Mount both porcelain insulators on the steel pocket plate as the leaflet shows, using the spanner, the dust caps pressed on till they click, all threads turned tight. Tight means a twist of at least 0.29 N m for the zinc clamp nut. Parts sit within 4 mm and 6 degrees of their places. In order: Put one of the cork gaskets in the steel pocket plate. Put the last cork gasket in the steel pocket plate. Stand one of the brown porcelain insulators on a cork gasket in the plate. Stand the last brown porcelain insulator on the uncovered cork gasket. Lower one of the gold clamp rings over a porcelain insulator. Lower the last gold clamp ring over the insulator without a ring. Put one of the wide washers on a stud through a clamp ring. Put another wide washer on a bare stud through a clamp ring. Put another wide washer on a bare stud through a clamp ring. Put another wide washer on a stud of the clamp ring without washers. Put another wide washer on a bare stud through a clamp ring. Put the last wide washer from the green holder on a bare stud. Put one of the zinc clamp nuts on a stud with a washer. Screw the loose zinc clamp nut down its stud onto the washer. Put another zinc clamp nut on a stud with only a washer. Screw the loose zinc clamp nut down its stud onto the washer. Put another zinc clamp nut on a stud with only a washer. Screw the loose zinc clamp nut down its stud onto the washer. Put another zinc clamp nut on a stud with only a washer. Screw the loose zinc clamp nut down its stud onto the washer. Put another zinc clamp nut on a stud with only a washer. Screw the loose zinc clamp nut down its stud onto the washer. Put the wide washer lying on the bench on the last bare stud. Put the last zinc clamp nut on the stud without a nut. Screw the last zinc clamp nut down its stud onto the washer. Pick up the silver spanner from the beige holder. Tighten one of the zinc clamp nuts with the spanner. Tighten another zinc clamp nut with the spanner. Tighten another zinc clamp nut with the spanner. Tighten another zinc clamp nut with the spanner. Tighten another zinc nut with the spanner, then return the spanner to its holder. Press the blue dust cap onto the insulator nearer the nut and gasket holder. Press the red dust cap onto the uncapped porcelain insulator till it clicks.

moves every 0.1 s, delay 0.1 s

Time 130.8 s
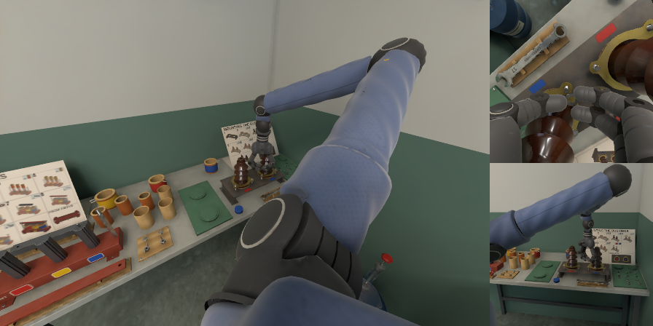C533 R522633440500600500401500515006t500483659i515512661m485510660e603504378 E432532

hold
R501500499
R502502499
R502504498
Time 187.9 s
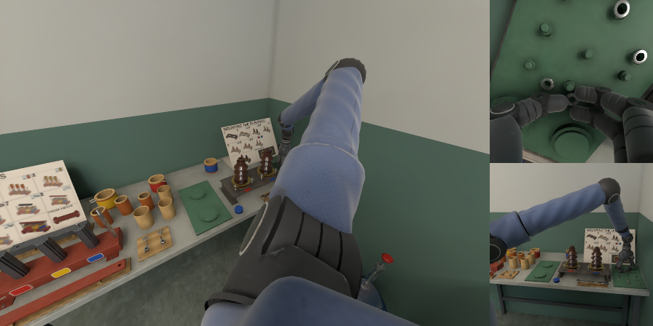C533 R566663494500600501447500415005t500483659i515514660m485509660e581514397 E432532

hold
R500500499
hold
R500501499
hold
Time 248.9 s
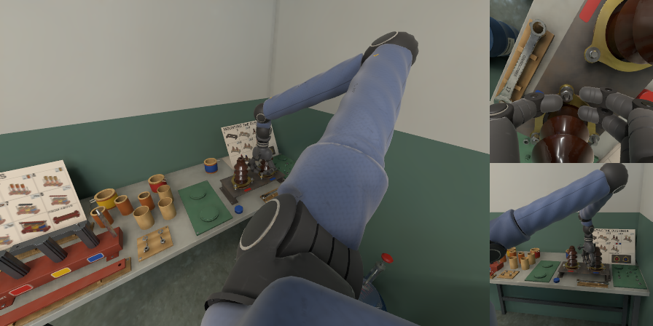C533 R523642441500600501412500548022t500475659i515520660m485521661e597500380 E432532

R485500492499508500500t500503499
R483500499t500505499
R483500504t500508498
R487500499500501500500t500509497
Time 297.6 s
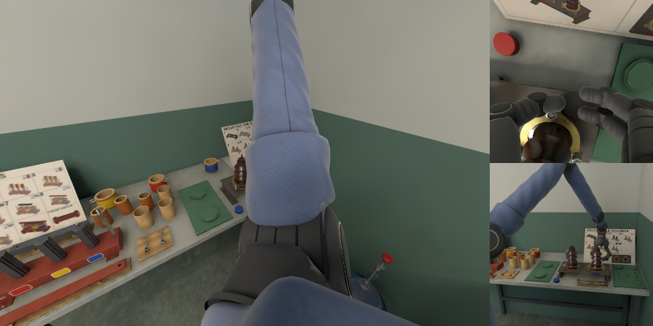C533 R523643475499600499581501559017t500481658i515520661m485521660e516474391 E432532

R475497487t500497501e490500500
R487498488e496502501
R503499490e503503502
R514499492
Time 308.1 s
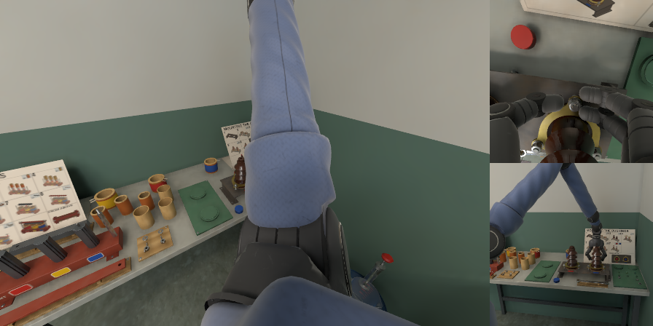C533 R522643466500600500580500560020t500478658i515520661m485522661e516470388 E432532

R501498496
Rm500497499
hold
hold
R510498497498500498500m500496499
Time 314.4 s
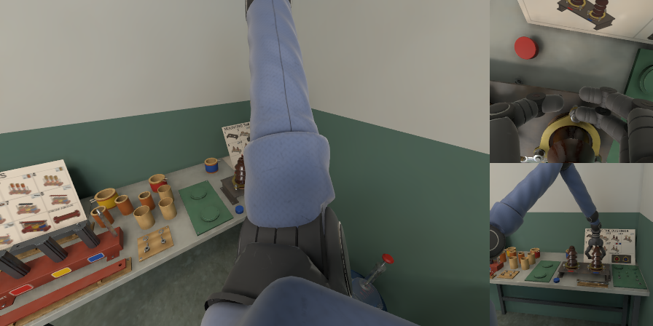C533 R519643470499600501580500560018t500478658i515520661m485517659e516471388 E432532

Rm500506502
hold
Rm500501500
Rm500498499
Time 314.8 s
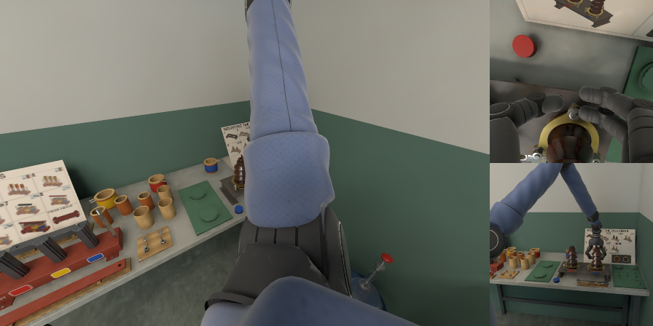C533 R519643471500600500580500559021t500478658i515520661m485523661e515472390 E432532

hold
R500499502
R499500507m500499500
R502500504
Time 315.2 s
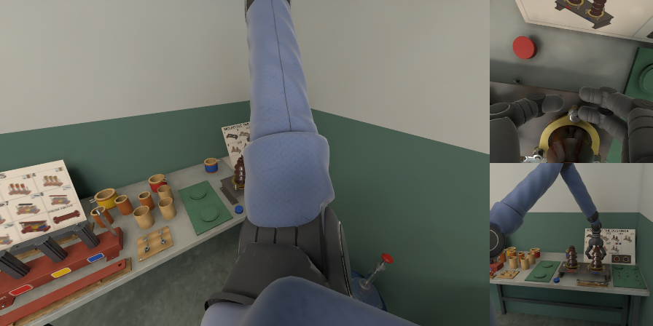C533 R519644472500600500580500559020t500478658i515520661m485521660e515473391 E432532

R510499493
R514498484500500500500
R513497482
R509498487
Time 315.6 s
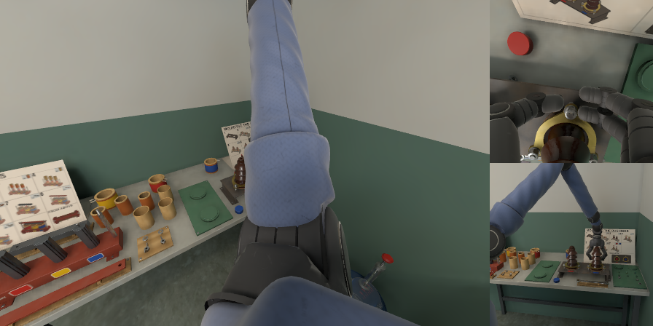C533 R523644468500600500580500559020t500478658i515520661m485521660e517471389 E432532

R504499494
hold
hold
hold
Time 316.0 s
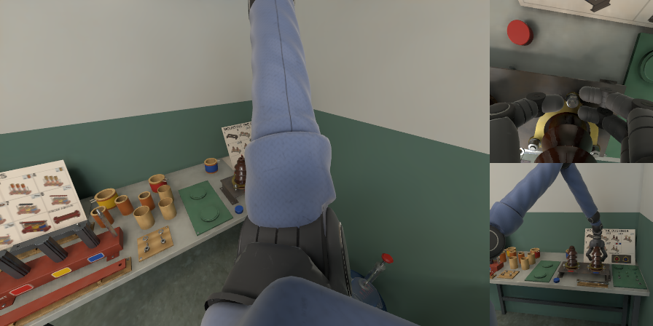C533 R524644466500600500580500559020t500478658i515520661m485521660e517471389 E432532

R501493498t500498500i500502499m500502500
R503489499500502500500
R510486504500510500500i500502500
R521485509500520500500
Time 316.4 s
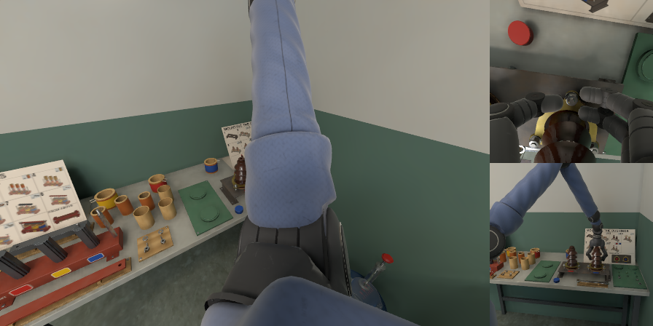C533 R525641467500600500582500557023t500476658i515522660m485522660e519469387 E432532

R536490511500532500500
R547495510500540500500
R551498505500544500500
R549499500501545500500
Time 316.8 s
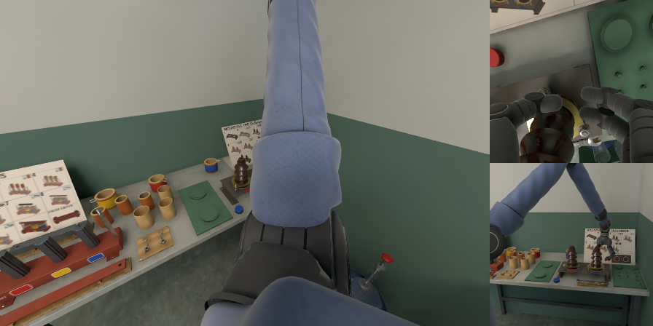C533 R542638472500600499600500508024t500476658i515522660m485522660e538470387 E432532

R549501497501546500500
R550504499501546499500
R549510503503545499500
R548514506505545499500
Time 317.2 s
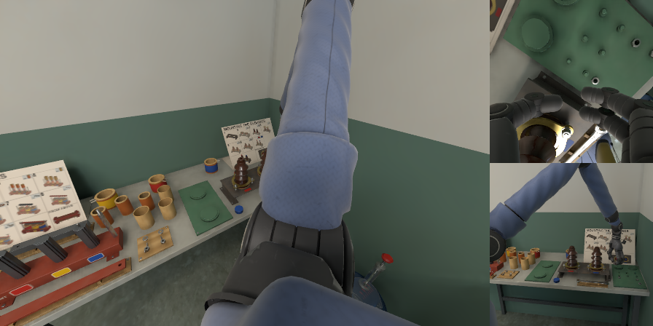C533 R566641473500600502575502434024t500476658i515522660m485522660e559475385 E432532

R546517508506544499500e534526505
R546519509506545497500e529528507
R544519510505544496500e525531510
R541517510505541496500e519532512
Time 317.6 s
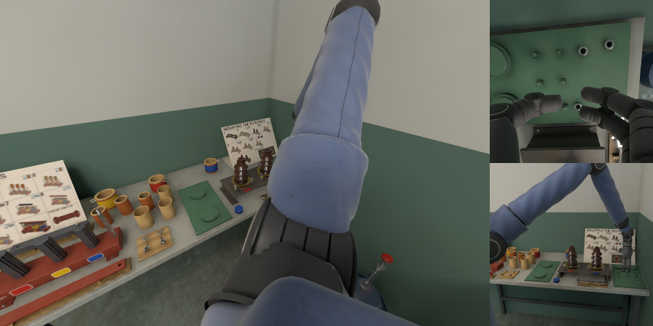C533 R585650477506600508517507402024t500476658i515522660m485522660e573485385 E432532

R533514508504533496500
R521508505502521497500
R511502502501511497500
hold
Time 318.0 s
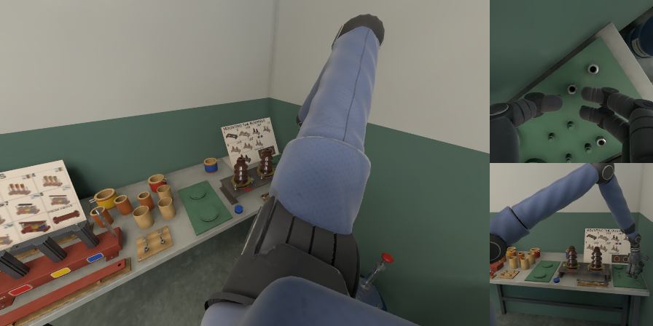C533 R596655480512599508481510402024t500476658i515522660m485522660e577491387 E432532

hold
hold
hold
R499499500
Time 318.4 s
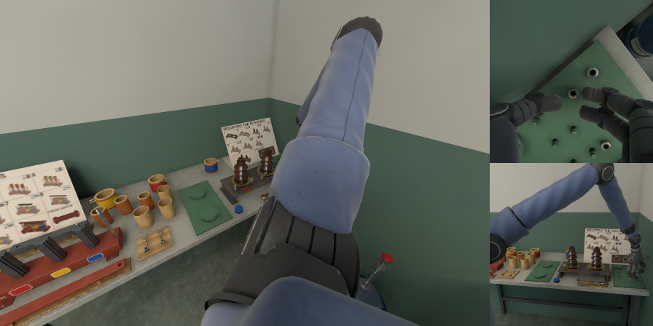C533 R596655480513599508481510402024t500476658i515522660m485522660e577491388 E432532

hold
R499499499
hold
hold
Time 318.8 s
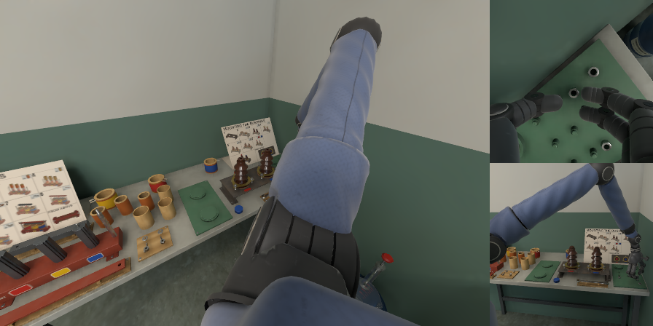C533 R596655480513599508481510402024t500476658i515522660m485522660e577492388 E432532

hold
R500499499500499500500
R501501499500497500500
R502503498500496500500
R502504497500497500500
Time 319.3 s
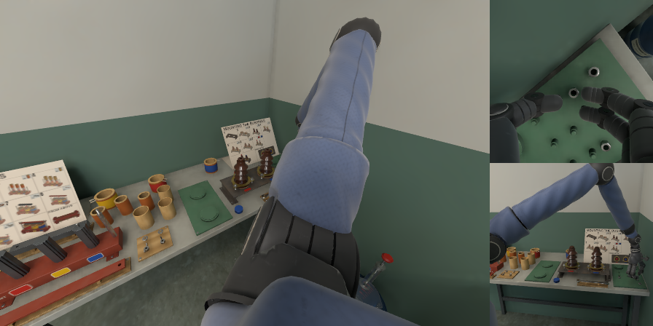C533 R596656480513599508484510402024t500476658i515522660m485522660e576492388 E432532

R501504498
R500504499500499500500
R500504499
R500504499500499500500
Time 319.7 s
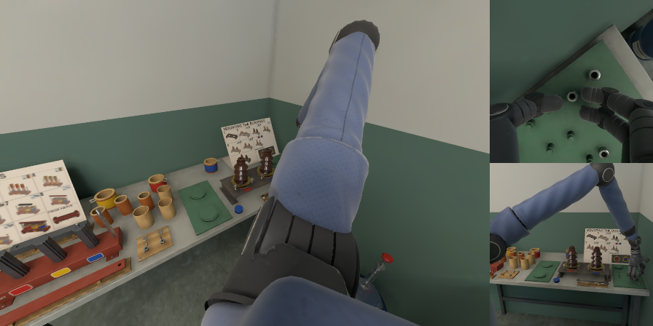C533 R597658479513599508486510401024t500476658i515522660m485522660e577494389 E432532

R500504499
R500504499500499500500
R500504498
R500504498
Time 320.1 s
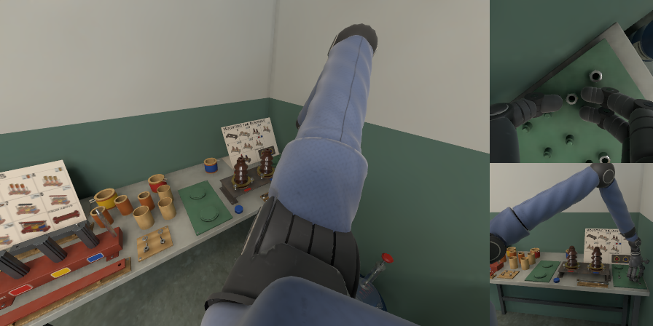C533 R597661479513599508488510401024t500476658i515522660m485522660e577495390 E432532

R500504499
R499498499
R499497500
hold
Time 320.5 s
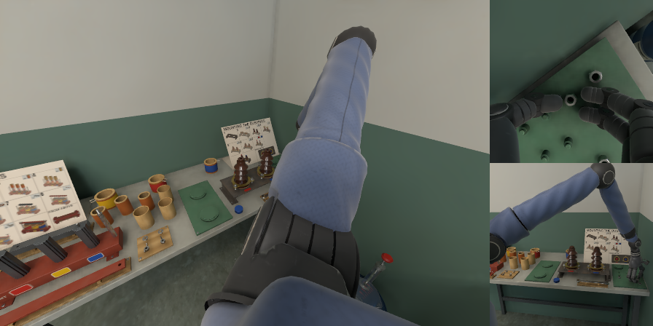C533 R596662479513599508488510401024t500476658i515522660m485522660e577495390 E432532

hold
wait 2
Rt500506501i500495500m500496501
Rt500506500
Rt500505500i500495500m500495500
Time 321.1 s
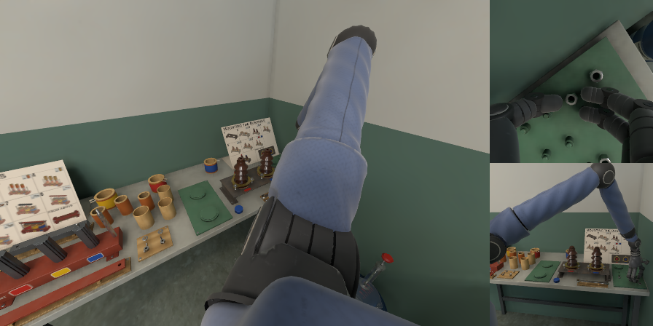C533 R596661479513599508488510401019t500479659i515520660m485521660e577495390 E432532

Rt500503500i500495500m500495500
Rt500503500i500495500m500495500
Rt500503500i500495500m500495500
Rt500503500i500495500m500495500
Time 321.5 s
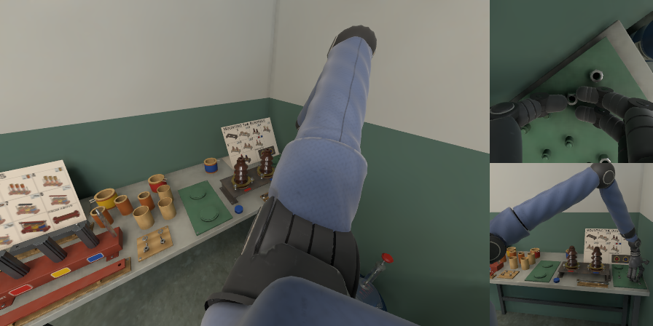C533 R596662479513599508488510401008t500484659i515514660m485515660e577495390 E432532

Rt500499500i500499500m500495500
Rm500495500
R500500499t500501499i500498499m500500499
Rt500503498i500497498m500500499
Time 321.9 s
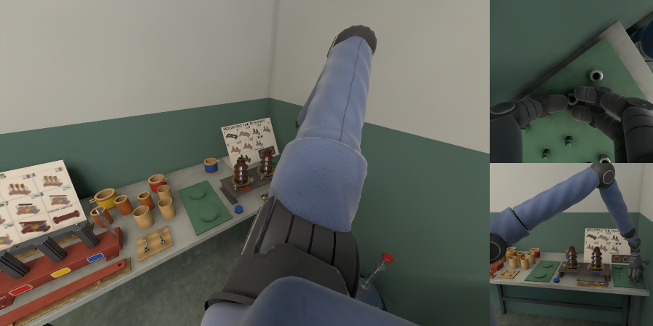C533 R596662479513599508488510401005t500483659i515513661m485509660e577495390 E432532

R500500499t500504498i500496498m500500499
hold
hold
hold
